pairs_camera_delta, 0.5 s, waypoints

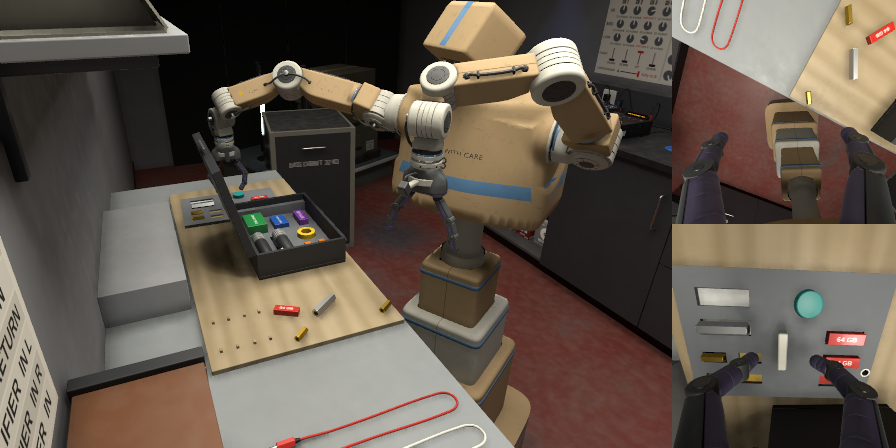R -354 -122 1599, 1 89 45, 94 -16 29, 59, tips 0 -38 146, 0 38 146. L 174 20 984, 1 90 45, -79 -27 55, 126, tips 0 75 146, 0 -74 147. Base. Camera 686, -1 -90 -45

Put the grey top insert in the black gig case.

R: position x=+0 y=+37 z=+19 rotation rx=+0.0 ry=-0.6 rz=+0.1 grip=-31 thumb thumb_x=+0 thumb_y=+15 thumb_z=-1 index index_x=+0 index_y=-17 index_z=-1 | L: position x=+0 y=+0 z=+0 rotation rx=+0.1 ry=+0.0 rz=+0.0 | base forward=+0 left=+0 turn_left=+0.0
